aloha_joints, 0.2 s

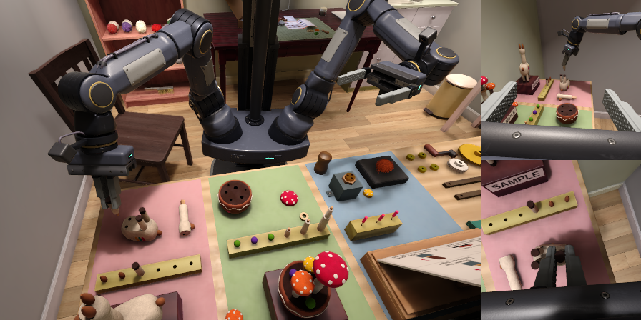R joints -32 35 -66 65 25 68 152, 598 -340 158, 41 -1 -91, 0 -100 0, 10. L joints -1 -9 -20 102 65 83 73, 392 198 315, 38 -92 -7, -92 -37 -13, 110. Torso joints 274. Base. Camera 881 -75 591, -69 1 -73, -1 100 2
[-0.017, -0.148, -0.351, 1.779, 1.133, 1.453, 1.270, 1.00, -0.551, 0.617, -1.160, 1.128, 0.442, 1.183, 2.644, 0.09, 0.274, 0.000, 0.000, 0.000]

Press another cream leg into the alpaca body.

[-0.017, -0.149, -0.351, 1.779, 1.133, 1.452, 1.270, 1.00, -0.552, 0.617, -1.161, 1.128, 0.441, 1.183, 2.645, 0.00, 0.274, 0.000, 0.000, 0.000]
